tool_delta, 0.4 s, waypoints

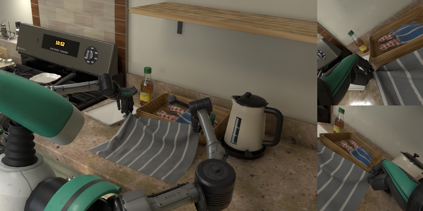R 165 611 1116, -7 97 24, 39 -19 90, 0, tips 15 49 121, 21 57 126, 4 56 125, -13 51 122, -28 53 109. L -104 632 1287, 12 98 13, -33 17 -93, 0, tips 14 -47 121, 22 -58 125, 4 -55 123, -13 -53 122, -27 -55 110. Base. Camera 1638, 2 42 91, 100 -4 0

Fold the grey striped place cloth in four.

R501498500499499500500t504520489i499483493m501492497r500501500 L500502500t503489495i499510496m500501500r500500500l500500500
